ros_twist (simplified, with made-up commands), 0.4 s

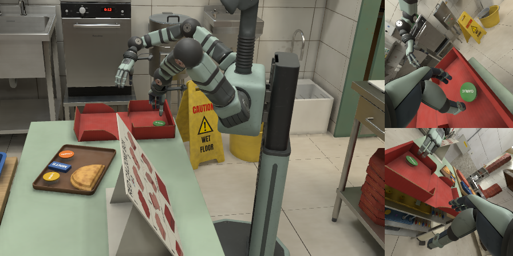R 567 -185 957, 4 20 -98, 15 97 21, 81, tips 12 -11 103, 18 89 104, 3 89 105, -11 90 102. L 376 26 944, 0 1 -100, -48 88 1, 58, tips 12 -4 104, 20 -74 105, 5 -75 105, -9 -34 55. Base. Camera 42 1640 1674, 11 -89 -44, -99 -14 5

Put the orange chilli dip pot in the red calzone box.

right_twist: {linear: {x: 0.001, y: 0.001, z: -0.001}, angular: {x: 0.00, y: 0.00, z: 0.00}}
right_gripper: {position: 0.081}
right_thumb: {thumb_x: 0.000, thumb_y: 0.000, thumb_z: 0.000}
right_index: {index_x: 0.000, index_y: 0.000, index_z: 0.000}
right_middle: {middle_x: 0.000, middle_y: 0.000, middle_z: 0.000}
right_ring: {ring_x: 0.000, ring_y: 0.000, ring_z: 0.000}
left_twist: {linear: {x: 0.124, y: 0.151, z: 0.037}, angular: {x: 0.00, y: 0.00, z: 0.00}}
left_gripper: {position: 0.060}
left_thumb: {thumb_x: 0.000, thumb_y: 0.000, thumb_z: 0.000}
left_index: {index_x: 0.000, index_y: -0.002, index_z: 0.000}
left_middle: {middle_x: 0.000, middle_y: 0.000, middle_z: 0.000}
left_ring: {ring_x: 0.000, ring_y: 0.000, ring_z: 0.000}
cmd_vel: {linear: {x: 0.000, y: 0.000}, angular: {z: 0.000}}
